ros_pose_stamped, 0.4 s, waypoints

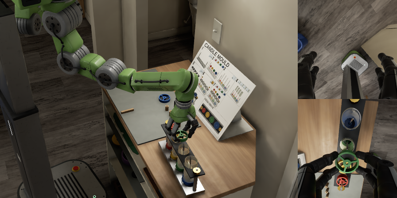R 336 -631 179, 0 0 -100, -100 8 0, 34, tips 19 -26 146, 18 25 146, -18 25 146, -18 -26 146. L 363 478 249, 0 0 -100, 61 -79 0, 126, tips 18 74 147, 18 -74 147, -18 -74 147, -18 74 147. Base. Camera -372 -1475 1200, 44 66 -61, 84 -55 0
right_pose: {position: {x: 0.3355, y: -0.6312, z: 0.1792}, orientation: {x: -0.677, y: 0.736, z: -0.001, w: 0.000}}
right_gripper: {position: 0.0343}
right_thumb: {thumb_x: 0.0188, thumb_y: -0.0258, thumb_z: 0.1459}
right_index: {index_x: 0.0184, index_y: 0.0246, index_z: 0.1457}
right_middle: {middle_x: -0.0184, middle_y: 0.0247, middle_z: 0.1459}
right_ring: {ring_x: -0.0184, ring_y: -0.0260, ring_z: 0.1459}
left_pose: {position: {x: 0.3629, y: 0.4784, z: 0.2491}, orientation: {x: -0.946, y: -0.323, z: 0.002, w: 0.000}}
left_gripper: {position: 0.1261}
left_thumb: {thumb_x: 0.0184, thumb_y: 0.0740, thumb_z: 0.1466}
left_index: {index_x: 0.0184, index_y: -0.0741, index_z: 0.1465}
left_middle: {middle_x: -0.0184, middle_y: -0.0741, middle_z: 0.1465}
left_ring: {ring_x: -0.0184, ring_y: 0.0741, ring_z: 0.1465}
base: {forward: 0.0000, left: 0.0000, turn_left: 0.000}

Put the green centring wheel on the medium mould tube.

right_pose: {position: {x: 0.3328, y: -0.6550, z: 0.1652}, orientation: {x: -0.677, y: 0.736, z: -0.009, w: 0.003}}
right_gripper: {position: 0.0197}
right_thumb: {thumb_x: 0.0180, thumb_y: -0.0179, thumb_z: 0.1436}
right_index: {index_x: 0.0184, index_y: 0.0134, index_z: 0.1422}
right_middle: {middle_x: -0.0184, middle_y: 0.0136, middle_z: 0.1429}
right_ring: {ring_x: -0.0184, ring_y: -0.0133, ring_z: 0.1427}
left_pose: {position: {x: 0.3629, y: 0.4774, z: 0.2497}, orientation: {x: -0.946, y: -0.323, z: 0.002, w: 0.000}}
base: {forward: -0.0001, left: -0.0001, turn_left: 0.000}
